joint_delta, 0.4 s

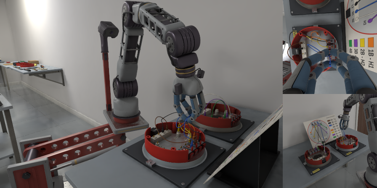R joints 88 23 91 14 71 -24, 386 -545 168, 22 7 -97, 35 -94 1, 0, tips 18 -8 147, 18 8 147, -18 8 147, -18 -7 147. Torso joints 285. Base. Camera 23 -1037 414, 34 90 -27, 93 -36 -2

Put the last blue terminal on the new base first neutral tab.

R568527485634602392501t500500500i500500500m500445443r500554444 B500500500
